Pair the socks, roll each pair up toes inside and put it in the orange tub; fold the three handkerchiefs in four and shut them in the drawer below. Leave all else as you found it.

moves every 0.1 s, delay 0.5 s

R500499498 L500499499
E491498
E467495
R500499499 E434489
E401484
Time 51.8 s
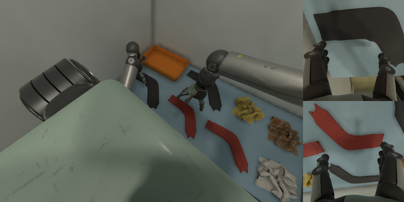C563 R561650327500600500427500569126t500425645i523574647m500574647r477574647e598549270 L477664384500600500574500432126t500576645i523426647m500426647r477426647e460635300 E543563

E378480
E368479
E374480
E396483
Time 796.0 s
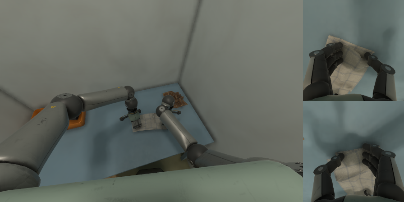C553 R530696351502600495498495400048t500466645i523531647m500531647r477531647e554634277 L470695348497600495454503589055t500538645i523465646m500464646r477465646e424588309 E494553

R501501497t500492500i500506500m500506500r500506500 L500501497r500497500
R501501498t500492500r500506500 Lt500506500
Rm500504500r500505500
Rr500504500 L499502499i500499500
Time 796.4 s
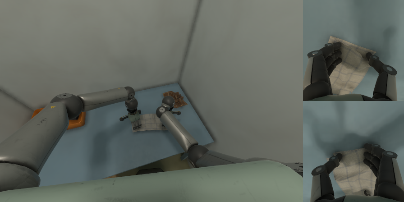C553 R530696350503600495500495400056t500461645i523535647m500535647r477535647e555634276 L470695347497600496457503590063t500542645i523461646m500461646r477461646e423588309 E494553

Lt500501500
Lt500500501
Rt500503500i500498500m500498500r500498500
Rt500508500i500496500m500496500r500495500 Lt500499501
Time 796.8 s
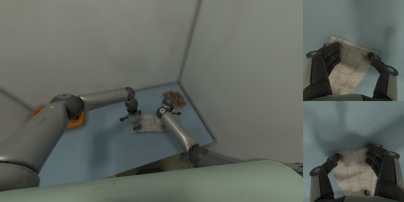C553 R530696349502600496502496400067t500456645i523541647m500540647r477540647e556635275 L470695347497600496458502591071t500547644i523458646m500458646r477458646e423588309 E494553

Rt500512499i500494499m500494499r500493499 Lt500499501r500499500
Lt500498500
Rt500507500i500496500m500496500r500495500 Lt500498500
Rt500504500i500497500m500496500r500496500
Ri500497500
Rt500502500i500498500 Lt500498501
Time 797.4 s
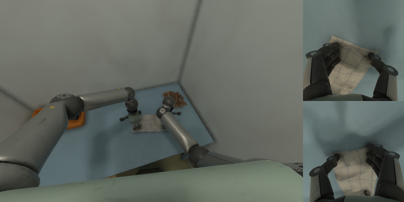C553 R530696349503600496502496400065t500457645i523539647m500540647r477540647e556635275 L470695347497600496458502591071t500547645i523458646m500458646r477458646e423588309 E494553

Lt500497501
Rt500501500 Lt500498501i500498500m500498500r500498500
R501501498t500497501i500504501m500504501r500504501 L500502498498501500500
R501501497500499500500t500498500m500503500r500503500 L500501498498502500500t500500501i500497500m500497500r500497500
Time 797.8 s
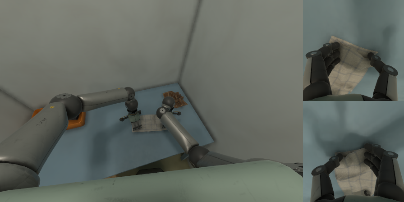C553 R530696349503600496502496400053t500464644i523534646m500534646r477534646e556635275 L470695347497600496458502591070t500546645i523458646m500458646r477457646e423588309 E494553

R501501497t500494500i500507500m500507500r500507500 L500501497r500498500
R501501496500499500500t500498500i500502500m500503500r500503500 L500502496499502499500t500502500i500497500m500497500r500497500
R501501496t500495500i500505499m500506500r500506500
R501500497t500491501i500507500m500509500r500510500 L500501497t500501499
Rt500487500i500510500m500514500r500515500
Rt500486500i500509500m500515500r500515500 L500501498
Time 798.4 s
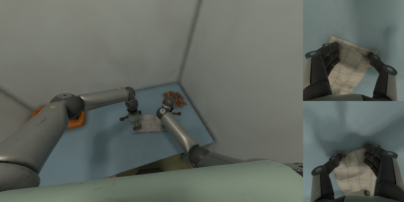C553 R530696349502600496503496400056t500462645i523536647m500535647r477535646e556635274 L470695347496600496459502591073t500546646i523456646m500456646r477455646e423587309 E494553

Rt500487500m500506500r500506500
Rt500490500m500501500r500499500 L500501498
Ri500501500m500497500
hold
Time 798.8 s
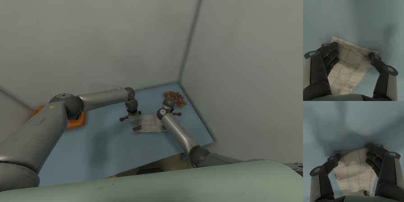C553 R530696348502600496503496400069t500457645i523542647m500543647r477543646e557635273 L470695346497600496461502592077t500549645i523454646m500454646r477453646e423587309 E494553

Rt500499500
hold
R500499499t500507500i500497500m500498500r500498500 L500500499
R501495500t500513500i500495500m500496500r500495500 L499496499
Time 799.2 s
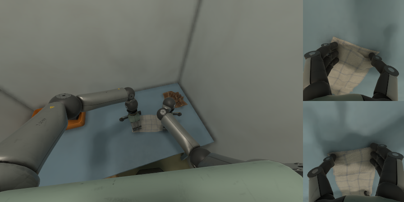C553 R530696347502600496503496400089t500445645i523549647m500552647r477552646e557635273 L470695346497600496461503592078t500549645i523453646m500454646r477453646e423588309 E494553

R501491500t500517500i500493500m500494500r500493500 L499492499t500499501
R501487500500499500500t500501500i500502500m500501500r500501500 L499488499
R500486499 L500486498
R500487498t500494500 L500486498
R500489498 L500489499
Lt500500499
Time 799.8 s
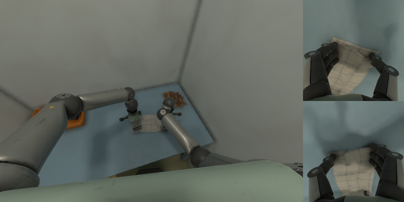C553 R530696347502600496503496400086t500445645i523548647m500549647r477549646e558635273 L470695346497600496461503592078t500549645i523453646m500454646r477453646e422587309 E494553

hold
L500499499
hold
L500499499
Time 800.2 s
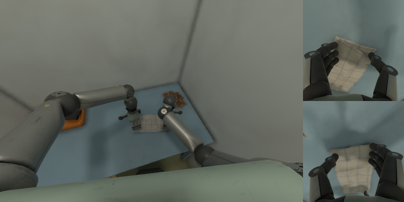C553 R530690347503600497504496400081t500450645i523548647m500549647r477548647e563635275 L470690345497600495461503592077t500548645i523453646m500454646r477453646e420585309 E494553

hold
R499499499
hold
hold
hold
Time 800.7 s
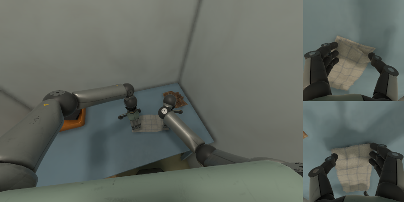C553 R531689347503600496504496400082t500449645i523549647m500549647r477549646e564634276 L470688346497600495461503592077t500548645i523453646m500454646r477453646e420584310 E494553

R502496502t500499500i500501500r500501500 L502498499500498500500t500497500i500503500m500503500r500503500
R504492506 L504496499500494500500t500498500i500501500m500502500r500502500
R507489510501499501500 L506494500501490499500t500494500i500504500m500504500r500504500
R509488513501499502500 L508493500502488499500t500498500i500502500m500502500
R509487516502499502500 L509493499502486499500t500497500i500502500m500502500
R510487518502499502500 L510494499501485498500t500500501
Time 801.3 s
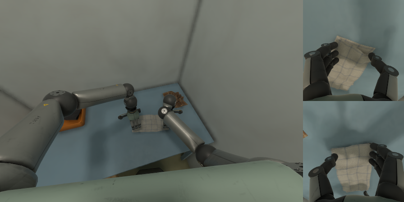C553 R530689347503600496504496400082t500449645i523549647m500549647r477549646e564634276 L470688346497600495461503592077t500548645i523453646m500454646r477453646e420584309 E494553

R510490519 L511496500501484498500
R510493519501499501500 L512498500501484499500
R510495520501498501500 L513498500501485500500
R512496521 L513499500500485500500e512499504
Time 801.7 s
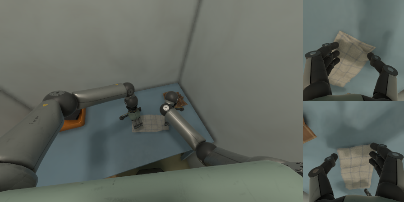C553 R533685352501600497505497400083t500449645i523550647m500549647r477550646e565633279 L472686346499600496449503586070t500545645i523456646m500457646r477456646e420584309 E494553

R512496523501499500500 L515499500500484500500e514495506
R512496523 L515499500500484500500t500500499e514498504
R511496523500499499500 L515499500500484500500
R511497524500498499500 L514500500500484500500
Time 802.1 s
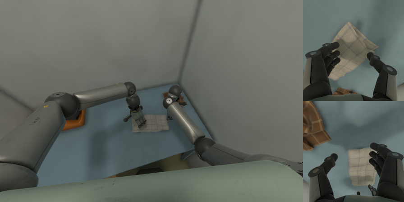C553 R536681359499600499506499400083t500449645i523550647m500549647r477550646e563631283 L477685346501600498432503574070t500545645i523457646m500457646r477457646e421586309 E494553

R512497524 L515500500500485500500
R511497523501499500500 L515500500500485500500
R511498524501499500500 L515500500500484500500
R510499524500498500500 L514501500500484500500
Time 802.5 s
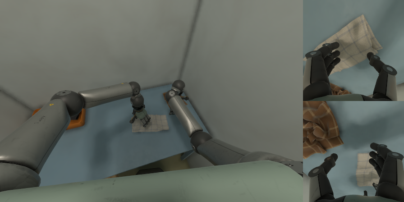C553 R541680369498600499508500400083t500449645i523550647m500549647r477550646e558627289 L483684347502600498417502555070t500545645i523457646m500457646r477457646e426585310 E494553

R510499524 L513502499500485500500
R509500524499498499500 L512504500501485500500
R507502522499498499500 L511505500501486500500
R507502519 L510505499500488500500
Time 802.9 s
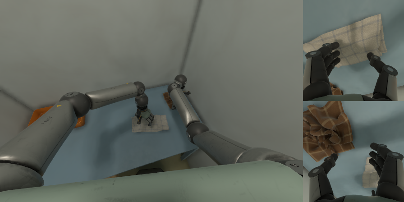C553 R547679382498600499511499401083t500449645i523550647m500549647r477550646e554621298 L490685347502600499405503531070t500545645i523457646m500457646r477457646e432588310 E494553

R505501513500499500500 L507504499500491500500
R504500508 L504503499500494500500
R501499503 L502501499500497499500
R500498499500500500500
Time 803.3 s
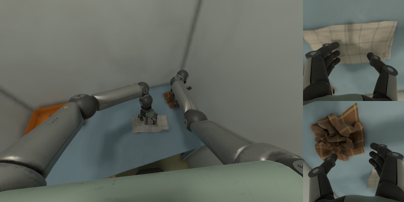C553 R551680393498600497513498401083t500449645i523550647m500549647r477550646e550610308 L496686348502600500400502508070t500545645i523457646m500457646r477457646e437590310 E494553

hold
hold
hold
hold
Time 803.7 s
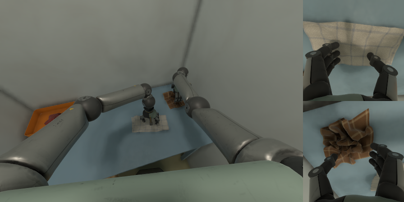C553 R553681399499600496515496401083t500449645i523550647m500549647r477550646e551599316 L499688348502600500400502494070t500545645i523457646m500457646r477457646e441592309 E494553

R500498496
hold
R499498496 L499498498
hold
L499499499
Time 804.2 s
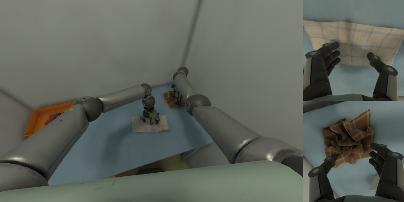C553 R554681400498600496515496401083t500449645i523550647m500549647r477550646e551598317 L500689348503600500400503492070t500545645i523457646m500457646r477457646e441592309 E494553

hold
hold
L500501498
L499503498
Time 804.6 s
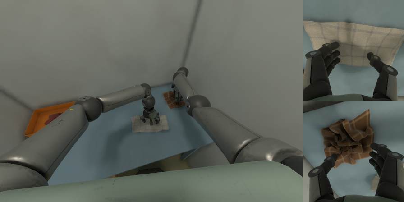C553 R554681400498600496515496401083t500449645i523550647m500549647r477550646e551599317 L500689348503600500400503492070t500545645i523457646m500457646r477457646e440592309 E494553

L499505499
L499506499501499501500
L499507499
L499506499
L499505499
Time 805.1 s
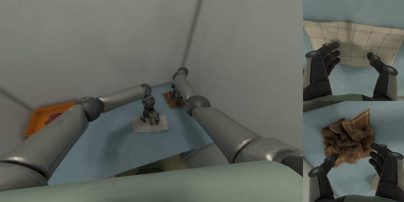C553 R554681400498600496515496401083t500449645i523550647m500549647r477550646e551599317 L500689348503600500400503492070t500545645i523457646m500457646r477457646e441592309 E494553

L500505498
L500503498
L499501499
L499500499
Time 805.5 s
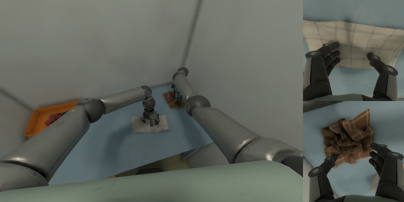C553 R554681400498600496515496401083t500449645i523550647m500549647r477550646e551599317 L499692348502600500400502492070t500545645i523457646m500457646r477457646e442594308 E494553

hold
hold
hold
L500501498
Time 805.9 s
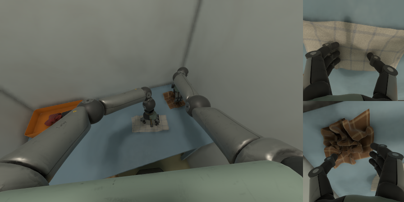C553 R554681400498600496515496401083t500449645i523550647m500549647r477550646e551599317 L500694348502600501400502492070t500545645i523457646m500457646r477457646e443595308 E494553

L500503497500500499500
L500503498
L499502499
hold
R500498498 Lt500498500i500502500m500502500r500502500
Lt500496500
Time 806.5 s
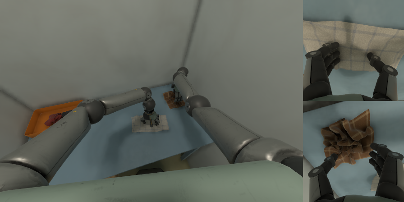C553 R554681400498600496515496401083t500449645i523550647m500549647r477550646e551599317 L500695348502600501400502492070t500545645i523457646m500457646r477457646e443595308 E494553

L499502498t500491500i500504500m500504500r500504500
Lt500487500i500506500m500506500r500506500
Lt500486500i500506500m500506500r500506500
Lt500487499i500507500m500507500r500507500
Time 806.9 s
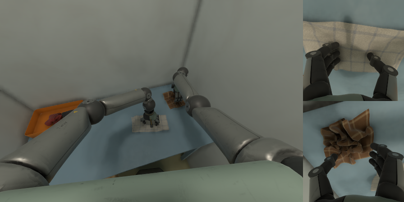C553 R554681400498600496515496401083t500449645i523550647m500549647r477550646e551599317 L500695348502600501400502492070t500545644i523457646m500457646r477457646e443595308 E494553

Lt500490499i500506500m500506500r500506500
Lt500494500i500505500m500505500r500505500
Lt500497500i500504500r500504500
Lt500500501i500502500r500502500
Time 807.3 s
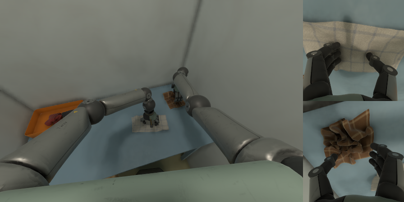C553 R554681400498600496515496401083t500449645i523550647m500549647r477550646e551599317 L499695348502600501400502492065t500542644i523459646m500460646r477459646e443595308 E494553

Lt500503501m500501500
Lt500504501m500499500r500499500
Lt500502501i500502500m500501500r500501500
L499502499500500499500t500499501i500501500
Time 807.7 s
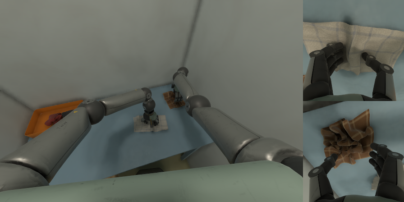C553 R554681400498600496515496401083t500449645i523550647m500549647r477550646e551599317 L500695348502600501400502492045t500530643i523466646m500467646r477467646e443595308 E494553

Lt500495500i500503500m500503500r500503500
Lt500491499i500505499m500505499r500505499
Lt500489498i500506499m500506499r500506499
Lt500490498i500506499m500506499r500506499
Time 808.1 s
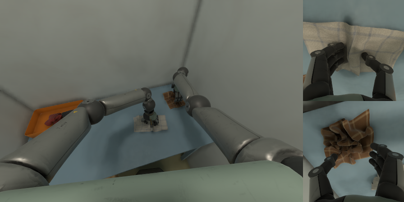C553 R554681400498600496515496401083t500449645i523550647m500549647r477550646e551599317 L500695348503600501400503492044t500530644i523468646m500469646r477468646e443595308 E494553

Lt500492498i500505499m500505499r500506499
L499501498500500499500t500494499i500505500m500505500r500505500
L498501498500500499500t500495500i500505500m500505500r500505500
L498502499t500495500r500504500
L498502499t500496500i500504500m500504500r500504500
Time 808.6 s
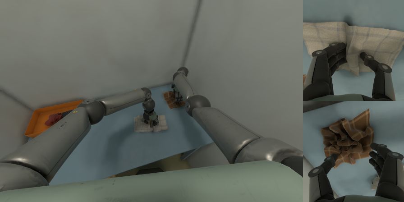C553 R554681400499600496515496401083t500449645i523550647m500549647r477550646e551599317 L500696348503600500400503492033t500524643i523472646m500473646r477472646e443595308 E494553

L498502498500500500500t500495500i500504500m500504500r500505500
Li500504500m500504500
L498502499500500500500t500496499i500504499m500505499r500504499
Lt500496499i500504500r500504500
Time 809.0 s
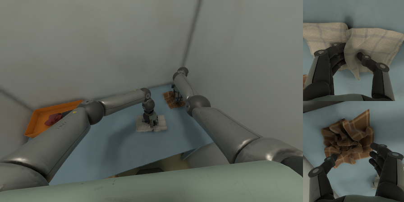C553 R554681400498600496515496401083t500449645i523550647m500549647r477550646e551599317 L500696348504600500400504492022t500517642i523477645m500478645r477477645e442596307 E494553

L497502499500500500500t500496499i500504500m500504500r500504500
hold
L497502498500500500500i500503500m500503500r500503500
Lt500497500i500503500m500503500r500503500
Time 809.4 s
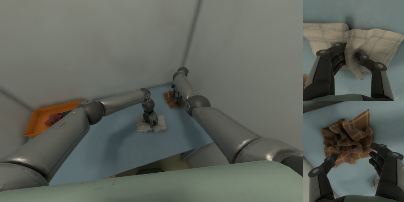C553 R554681400498600496515496401083t500449645i523550647m500549647r477550646e551599317 L500696348505600500400505492012t500512642i523481645m500482645r477482645e441596307 E494553

L498503498500500500500i500503500m500503500r500503500
L498502499500500499500m500503500r500503500
Lt500497499i500503500m500503500r500503500
Lt500496499m500504499
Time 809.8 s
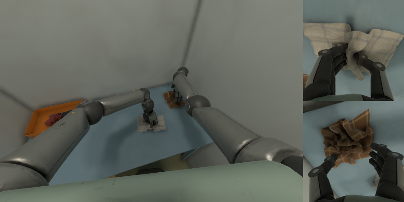C553 R554681400498600496515496401083t500449645i523550647m500549647r477550646e551599317 L500696348506600500400506492005t500508641i523485645m500486645r477486645e441596307 E494553

Lr500503499
Li500502499m500504499
Lt500496499
Lr500503500
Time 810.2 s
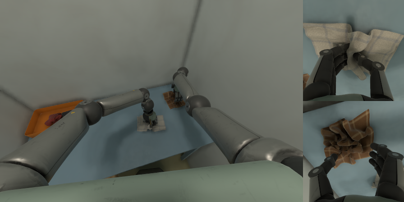C553 R554681400498600496515496401083t500449645i523550647m500549647r477550646e551599317 L500696348507600500401507492002t500507641i523488645m500487645r477488645e440596307 E494553

Lm500505499
hold
Li500502500
Lt500496498
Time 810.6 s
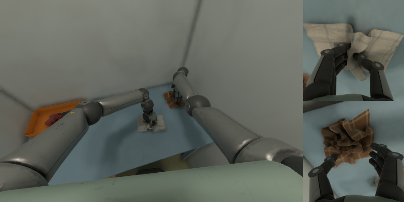C553 R554681400498600496515496401083t500449645i523550647m500549647r477550646e551599317 L500696348507600500401507492001t500507641i523489645m500488645r477489645e440596307 E494553

R500498498 L498502499
R500493498e501493501 L498498499t500495498m500505499r500503499e502496499
R500485498e501485501 L498489499e502488499
R500478497e500478502 L499480499m500505499e502481500
R500473496e500477502 L499474498i500502500e500477501
R499474496e500477502 L499474498e500478501
R499479497e501476503 L499478499t500495498m500506498e502480500
R500484498e501475504 L500484499r500502500e505482499
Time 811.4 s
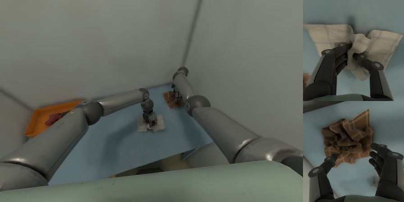C553 R554681400498600496515496401083t500449645i523550647m500549647r477550646e551599317 L500696348507600500401507492000t500506642i523491645m500488646r477490645e440596307 E494553

R501490498e501479504 L500492499e505487499
R500497497e501489503
hold
Lt500494498i500502500
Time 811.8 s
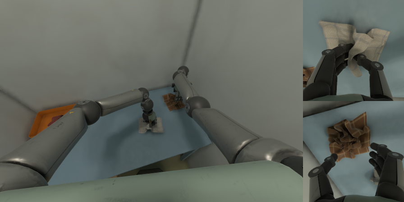C553 R554679400498600496515497401083t500449645i523550647m500549647r477550646e551599316 L500695347507600500401507492000t500506642i523492645m500488646r477492645e439595307 E494553

hold
L499498499m500507498
Li500502499r500502500
Lm500508498
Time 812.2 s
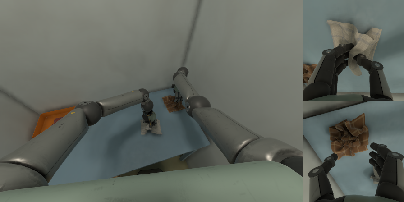C553 R554681400498600496515496401083t500449645i523550647m500549647r477550646e551599317 L500697348507600500401507492000t500506642i523492645m500488646r477493645e440596307 E494553

L499496499t500494497
L499492498500500501500
L499487498500500502500t500493497
L499484498500500503500m500508497r500501499
L499482497500500503500
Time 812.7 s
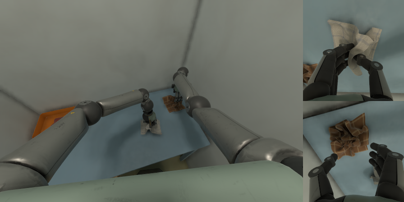C553 R554681400498600496515496401083t500449645i523550647m500549647r477550646e551599316 L500697348507600500401507492000t500505643i523493645m500488647r477493645e440596307 E494553

L499480497500500504500e504487506
L498479497500500504500i500502500e505482509
L499479497500500504500e506480509
L499481497500500503500e507480509
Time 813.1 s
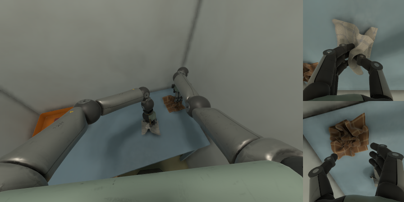C553 R554681400499600496515496401083t500449645i523550647m500549647r477550646e551599316 L499693347505600500400505492000t500505643i523494645m500488647r477494645e439595308 E494553

L499483497499500503500m500509497r500501500e507481507
L498487498e506484506
L499491498500500502500e505488504
L499495498e504494502
